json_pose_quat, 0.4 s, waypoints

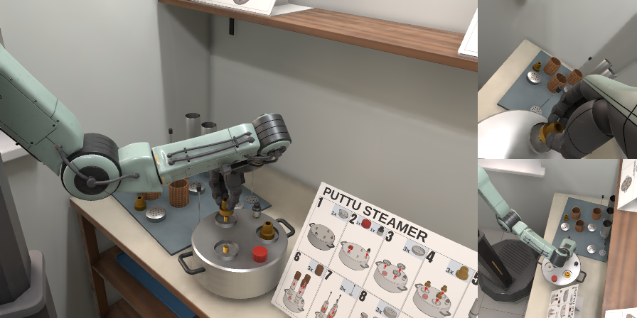R 137 -521 162, 0 0 -100, 98 19 0, 13, tips 20 40 148, 30 72 149, 9 73 150, -13 52 68. Base. Camera -641 -213 752, 80 -35 -49, -38 -92 3
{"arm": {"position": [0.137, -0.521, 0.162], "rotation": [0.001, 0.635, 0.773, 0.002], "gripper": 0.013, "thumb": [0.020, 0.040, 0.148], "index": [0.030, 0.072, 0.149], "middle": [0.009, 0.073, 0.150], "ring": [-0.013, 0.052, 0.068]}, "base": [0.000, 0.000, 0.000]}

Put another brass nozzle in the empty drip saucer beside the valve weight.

{"arm": {"position": [0.136, -0.520, 0.148], "rotation": [0.007, 0.634, 0.773, 0.006], "gripper": 0.000, "thumb": [0.023, 0.069, 0.136], "index": [0.028, 0.057, 0.144], "middle": [0.007, 0.056, 0.142]}}
